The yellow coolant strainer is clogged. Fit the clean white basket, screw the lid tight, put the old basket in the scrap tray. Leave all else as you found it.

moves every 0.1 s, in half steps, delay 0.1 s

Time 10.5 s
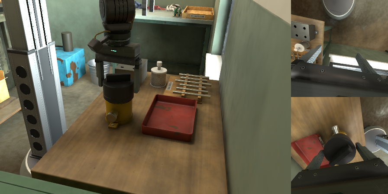C528 R483578404500600500414500551099e431487384 L504546533500600500528500596110e517454588

R500500500500600500500
R501500502500580500500
R498500501500550500500
hold
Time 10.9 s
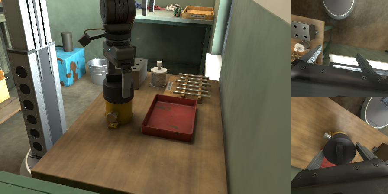C528 R483579404500600499464501593099e431487384 L504546533500600500528500596110e517454588

R500500500502504499500
R500500500500500500473
R500500500500500500500
hold
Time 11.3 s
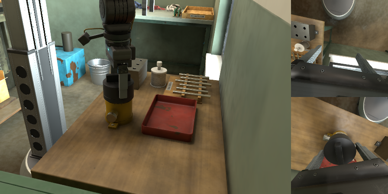C528 R483579403500600500469501595091e431487384 L504546533500600500528500596110e517454588

hold
hold
R500500500500486500500
R500498500500462500500
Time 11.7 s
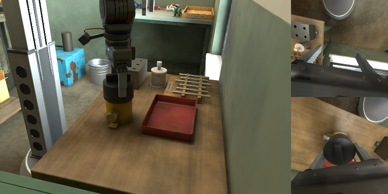C528 R483579404500600500468500595087e431487384 L504546533500600500528500596110e517454588

R500498500500434500500e504486500
R500498500500412500500
R500498500500402500500
R500498500500396500500
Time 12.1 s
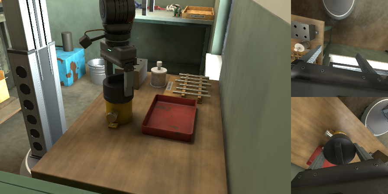C528 R483579404500600500425500566087e431485384 L504546533500600500528500596110e517454588

R500498500500394500500
R500498500500394500500e507482501
R500498500500398500500
R500498500500396500500
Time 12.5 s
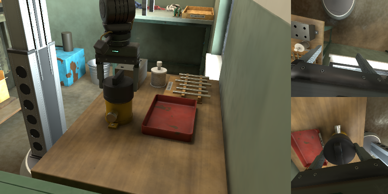C528 R483578404500600500400500495087e432482384 L504546533500600500528500596110e517454588

R500498500500396500500
R500498500500394500500
R500498500500396500500e505482502
R500498500500396500500
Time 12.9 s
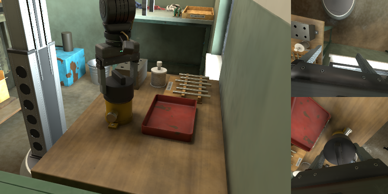C528 R483578404500600500431500427087e434480385 L504546533500600500528500596110e517454588

R500496500500396500500
R500496500502396499500
R500496500502396499500e505480502
R500496500502394499500
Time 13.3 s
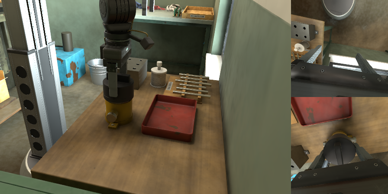C528 R483578404500600500500500400087e435476385 L504546533500600500528500596110e517454588

R500496500502396499500
R500496500502396499500
R500494500502396499500
R500494500502396499500e499492498
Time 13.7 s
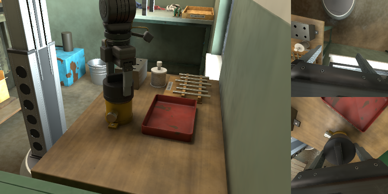C528 R483578404500600500570500428087e436473386 L504546533500600500528500596110e517454588

R500494500500396500500
R500494500500396500500
R500494500500408500500
R500494500500426500500
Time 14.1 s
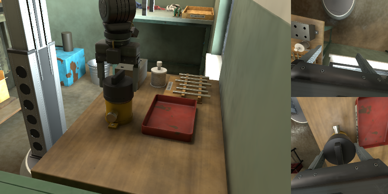C528 R483578404500600500600500496087e437472386 L504546533500600500528500596110e517454588

R500494500500452500500
hold
R500494500500496500500
hold
